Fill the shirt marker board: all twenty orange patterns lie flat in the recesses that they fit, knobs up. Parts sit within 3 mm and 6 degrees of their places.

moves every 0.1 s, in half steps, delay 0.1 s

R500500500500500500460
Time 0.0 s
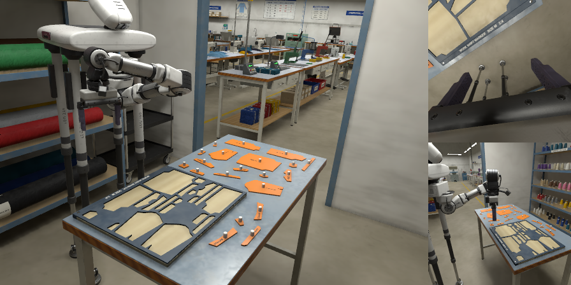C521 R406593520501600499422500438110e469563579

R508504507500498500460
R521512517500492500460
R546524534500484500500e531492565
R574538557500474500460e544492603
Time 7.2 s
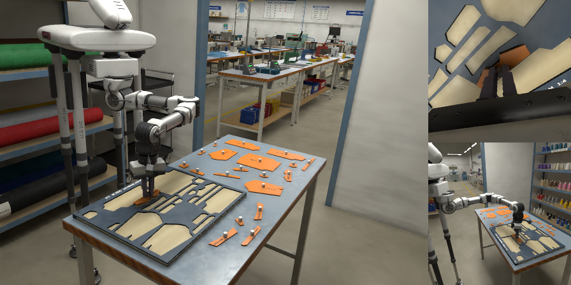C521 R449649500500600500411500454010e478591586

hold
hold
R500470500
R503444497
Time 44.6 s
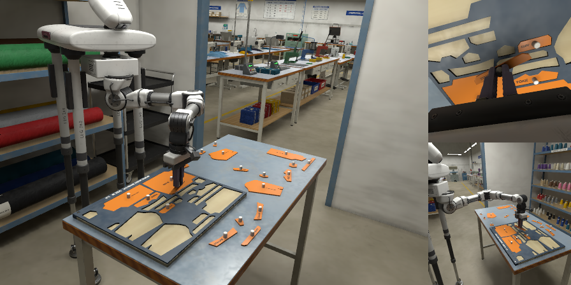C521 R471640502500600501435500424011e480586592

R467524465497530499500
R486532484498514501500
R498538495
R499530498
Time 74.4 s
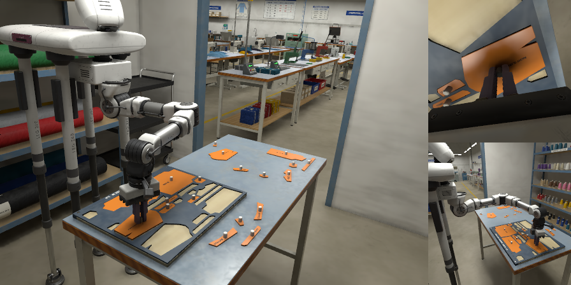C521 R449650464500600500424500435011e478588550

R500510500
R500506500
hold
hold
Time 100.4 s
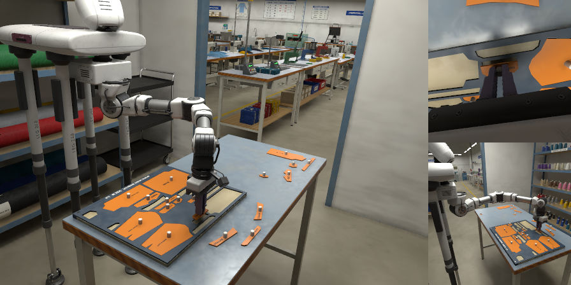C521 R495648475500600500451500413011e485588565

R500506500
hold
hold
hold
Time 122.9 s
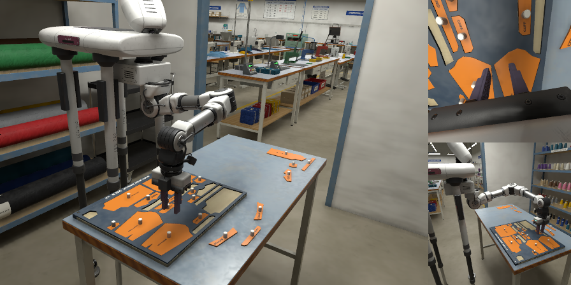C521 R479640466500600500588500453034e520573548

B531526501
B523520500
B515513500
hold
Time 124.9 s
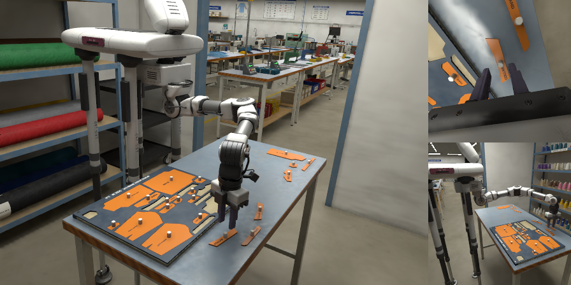C521 R515643456500600500568500427034e532580544

R500508500499530502500
R500516497497560500500
R500520497497570500500
R500522497500566500500
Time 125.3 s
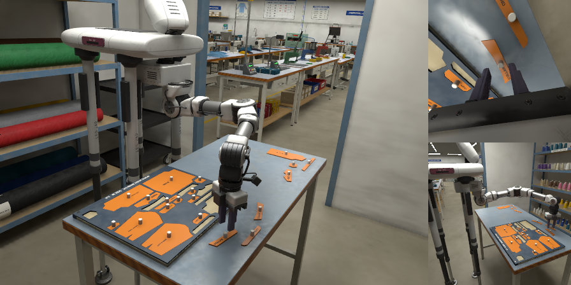C521 R515646455500600499544499410034e532582544

R500534500500540500500
R500544500500514500466
R500530500
hold
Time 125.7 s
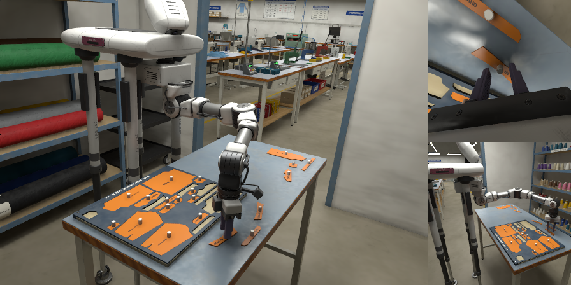C521 R515653455500600499521500402034e532587544

R500500500
hold
hold
hold
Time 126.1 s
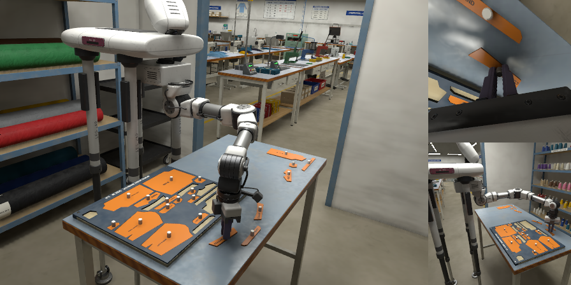C521 R515653455500600499521499402010e532587544

hold
R500472500
R499444502
R488438508
R470448519500498500500
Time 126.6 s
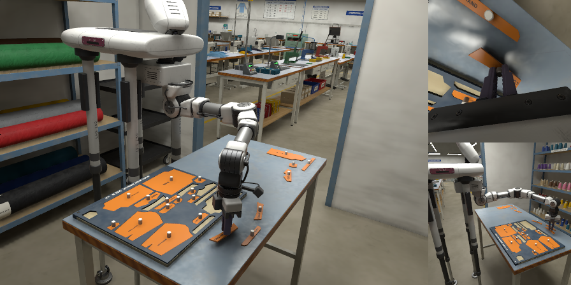C521 R515646455500600499521499402010e533582545

R445462537500494500500
R421474553500492500500
R409486561500492500500
R403492565502492501500
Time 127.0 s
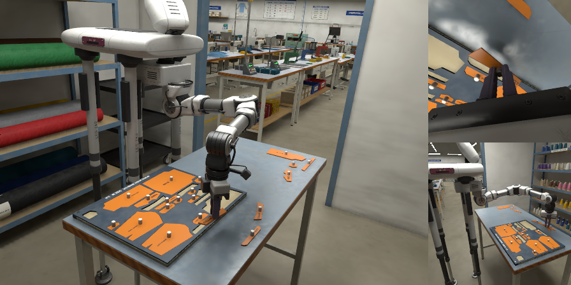C521 R501639465501600498525498403010e535576549

R402498566502492501500
R402500566502492501500
R402502566502492501500
R402504566502492501500
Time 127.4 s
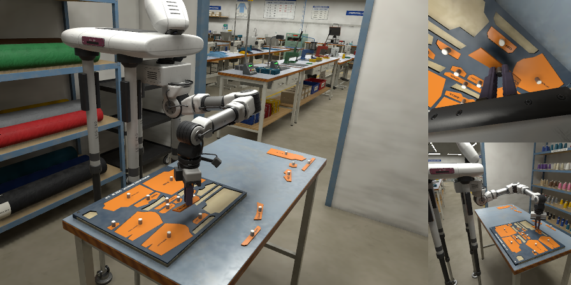C521 R480638479501600499531499405010e535572550

R404508563502492501500
R411510558500492503500
R434518544
R460524529500498500500
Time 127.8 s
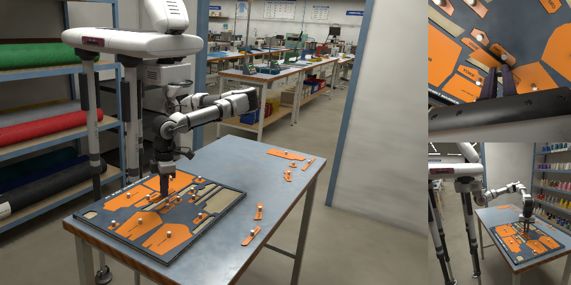C521 R460640492500600499537499407010e531571546

R481534513
R493538505
R499530502502500501500
R500516500
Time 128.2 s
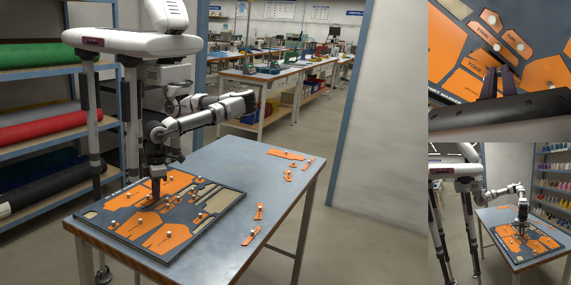C521 R456648495500600499537499407010e530574544

R501506498
hold
hold
R500500500
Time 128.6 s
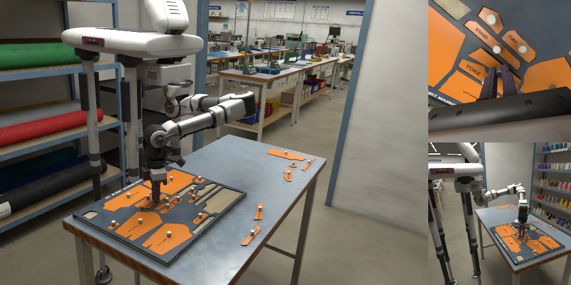C521 R457649494500600499537500407010e531574544

hold
R500502500
R500506500
R500510500
R500512500
R500508500
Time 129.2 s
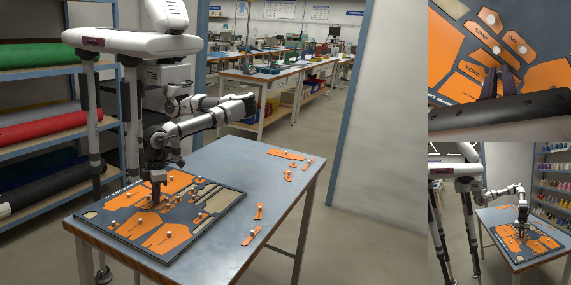C521 R457651494500600499537500407010e531575544

R500504500
hold
hold
R500502500500500500523
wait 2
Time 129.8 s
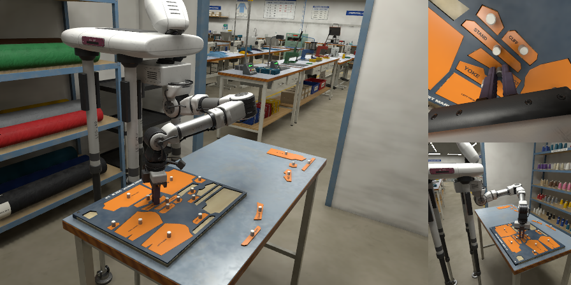C521 R457651494500600499537499407010e530575544

hold
R500500500
hold
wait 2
R500472500
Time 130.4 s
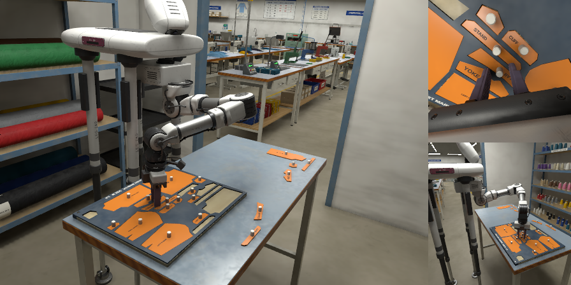C521 R457652494500600499537499407033e530575544

R503448500
R518450500
R538468498500502500500
R572482498500504500500
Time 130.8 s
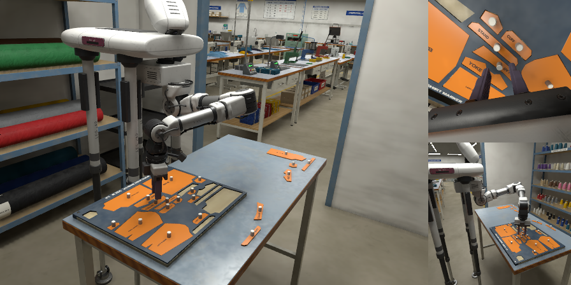C521 R459643494500600499537499407033e533571548

R603488499500506500500
R621494500500508500500
R626498500500510500500
R628500498500508500500
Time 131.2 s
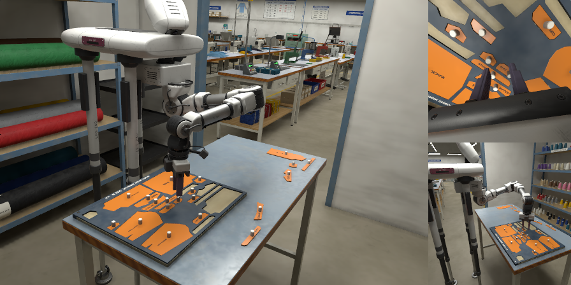C521 R482640494500600499532499405033e543572564

R628500498500508500500
R628502498501508498500
R628502498501508498500
R626502500500508500500
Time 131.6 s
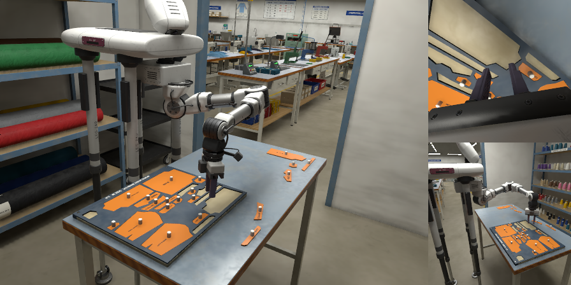C521 R510640494500600500526500403033e549574577

R626504500500508500500
R623506500500508497500
R616508499500508497500
R587514500
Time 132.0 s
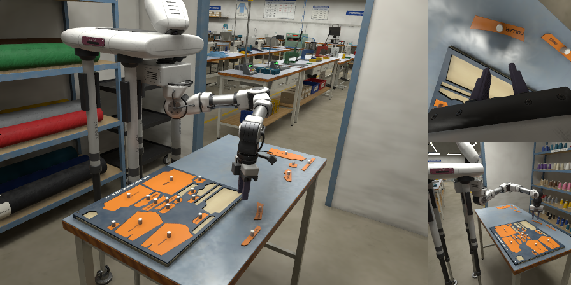C521 R537641494500600500520500402033e551577584

R552516500500504500500
R523510498
hold
hold
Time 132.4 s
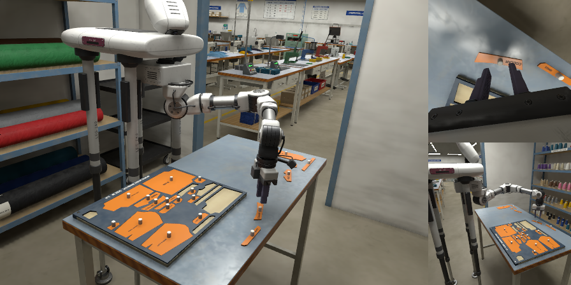C521 R548643494499600500517500402033e552579584

hold
hold
hold
R498500499
hold
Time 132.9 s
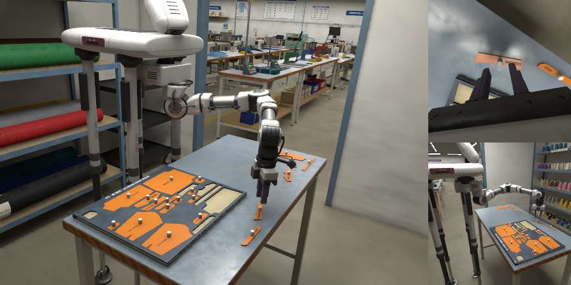C521 R547643494500600500517500402033e552579584

hold
hold
R500528500
R500554500500500497500
R500554500
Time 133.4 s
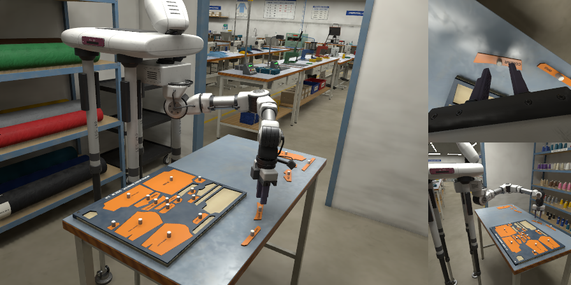C521 R547648494500600500518500402033e552582583

R500534500
R499516502
hold
hold
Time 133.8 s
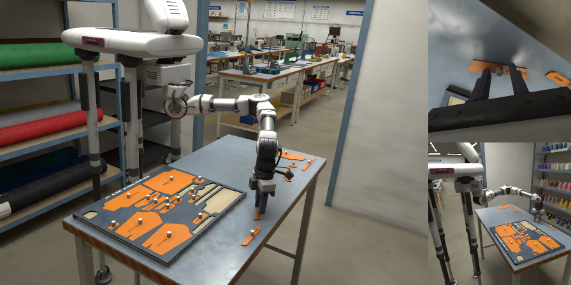C521 R547654494501600500517500402033e552584583

R502500501500500500466
hold
hold
hold
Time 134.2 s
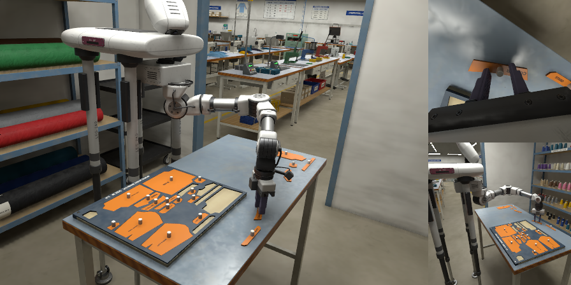C521 R547654494501600500517500402033e552584583

hold
hold
hold
hold
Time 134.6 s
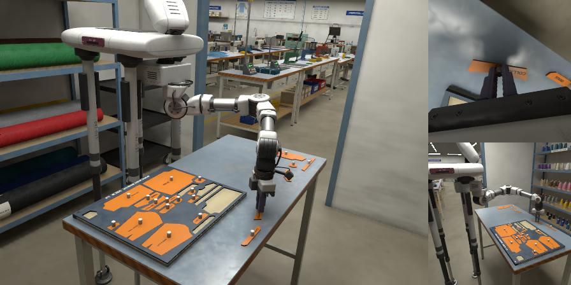C521 R547654494501600500517500402010e552584583

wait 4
R501498498
hold
hold
hold
R502472501
R502444501500498500500
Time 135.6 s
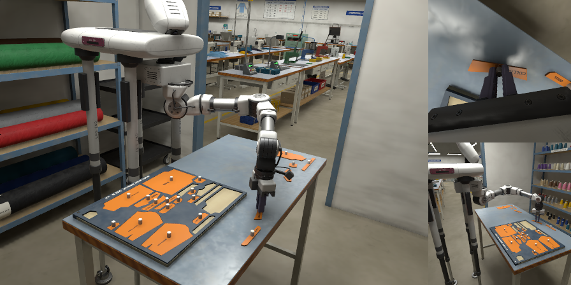C521 R547652494501600500517500402010e552583584

R493438505500490500500
R481448507500476500500
R464462514500456500500
R449474523499438502500
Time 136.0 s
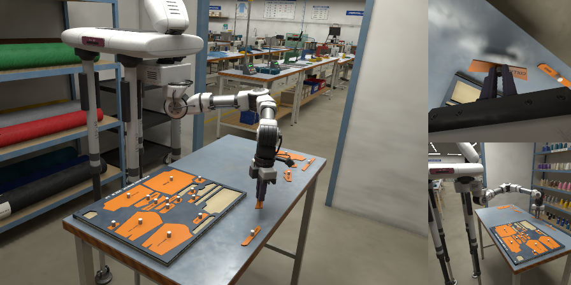C521 R545641495501600499530499405010e552576586

R440486528500426503500
R438492526502422501500
R438498526502422501500
R437500528500422500500
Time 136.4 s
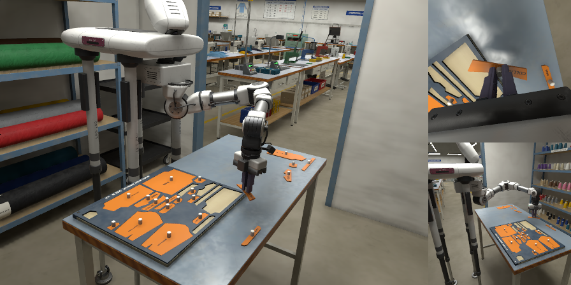C521 R532638501501600499576499435010e551570589

R437500528499422502500
R437498528500422503500
R438498526502422501500e498486506
R438500526502422501500e503506503
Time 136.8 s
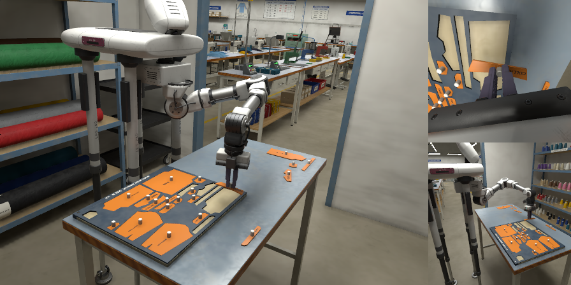C521 R518638507501600499599499488010e550565591

R438500526500422503500e498498499
R437498528502422501500e500500497
R437498528502422501500e501508493
R438500526502422501500e498494490
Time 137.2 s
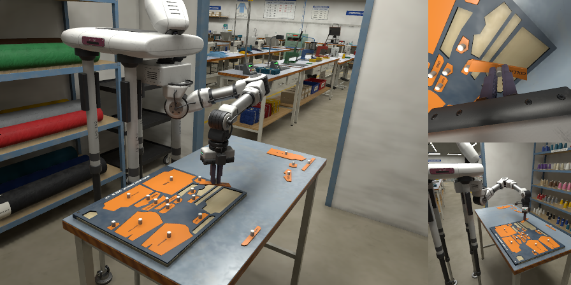C521 R502638514500600499586500552010e550566590

R438502526502422501500e496492486
R437506528500422500500e500508482
R440508528502424501500e497504479
R444510523502428501500e492490475
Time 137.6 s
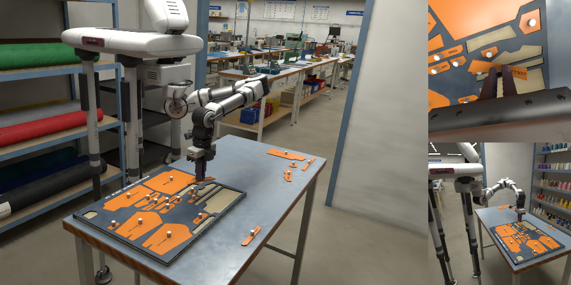C521 R491639519500600499549501587010e549565586

R458518519502446501500e491486479
R474526512500468500500e496496483
R488534505500484500500
R497538500
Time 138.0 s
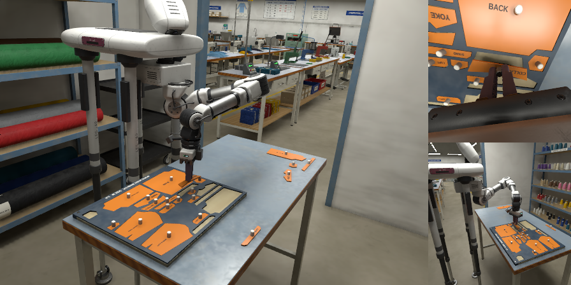C521 R483644522500600499517501599010e548564582

R500528500
R500516500
hold
R500502500
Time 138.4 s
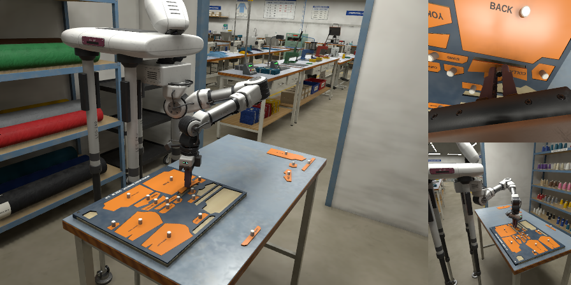C521 R483649522500600499516501599010e548566580

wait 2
R500502500
R499506502
R497512500
R500512500
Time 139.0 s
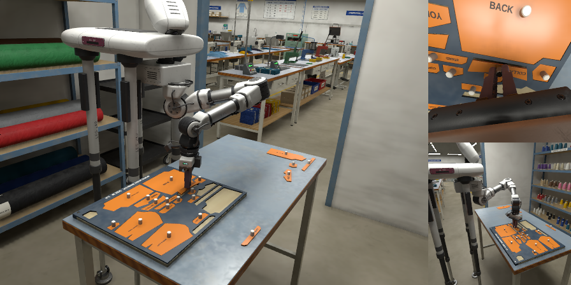C521 R482650522500600499516501599010e548567580

R501508498
hold
hold
R500500500500500500523
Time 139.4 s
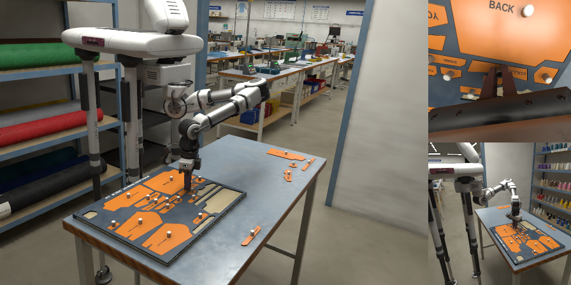C521 R482652522500600499516501599010e548567579

hold
hold
hold
hold
hold
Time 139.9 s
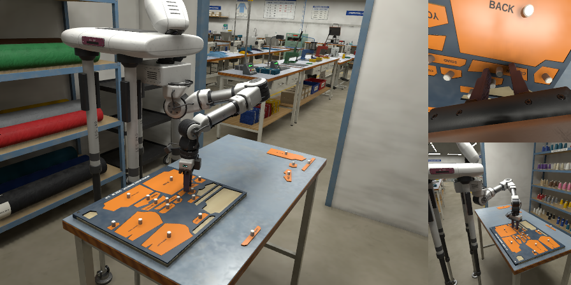C521 R482652522500600499516501599033e548567579

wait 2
R500472500
R503446503
R512450510500502500500
R527468523500506500500
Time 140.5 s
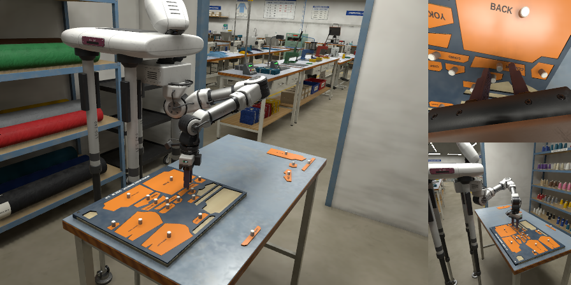C521 R483644523500600499516501599033e548563583

R555480547500510500500
R576486568499514502500
R587494579499518502500
R593498582500520500500e494524655
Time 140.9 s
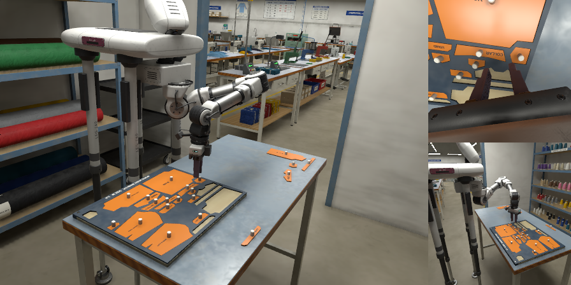C521 R496640534499600499525502597033e550564610

R593500582501520498500e481528652
R593500582501518498500
R595500583501518498500
R595500583501520498500
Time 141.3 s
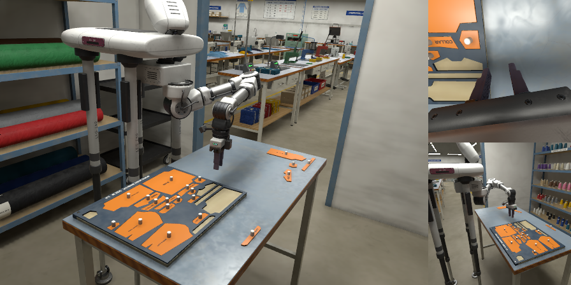C521 R516640553499600499539501592033e543569642

R593500582498520499500
R595502583500518497500
R595502583501518498500
R593500582501520498500e448522561
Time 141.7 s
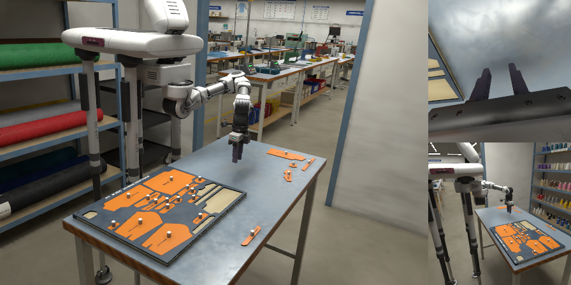C521 R537640571500600499551501586033e529574663

R595500580501520498500e456522549
R596502582501518498500e462520539
R595502583501518498500
R593502585501520498500
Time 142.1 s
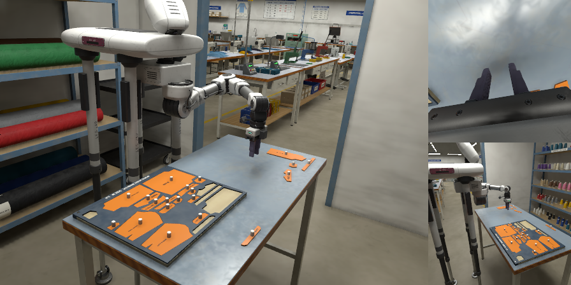C521 R557640589500600499563501578033e520579673

R593502582501520498500
R595502580501520498500
R595502583501520498500
R595504583501518498500
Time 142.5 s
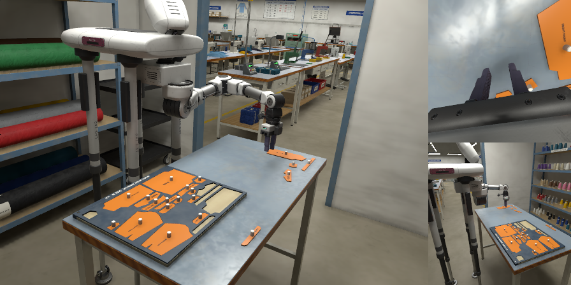C521 R578640607500600500574500567033e518581675

R592508580500518500500
R585510572501518498500
R564512552501514498500
R539514531501508498500
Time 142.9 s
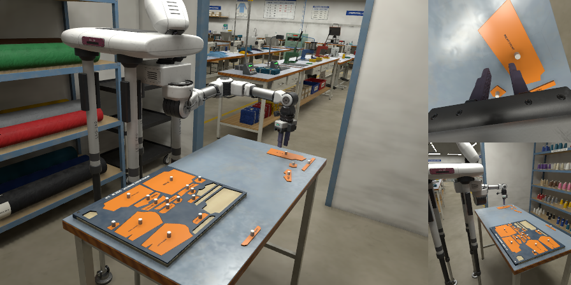C521 R597642624499600500582501557033e521584673

R520510514
hold
hold
hold
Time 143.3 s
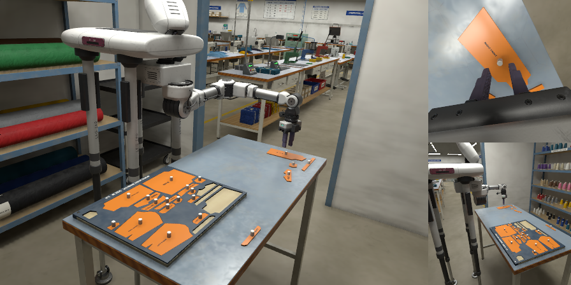C521 R600643627500600500583500555033e522585672

hold
hold
R500530500
R500554503500500497500
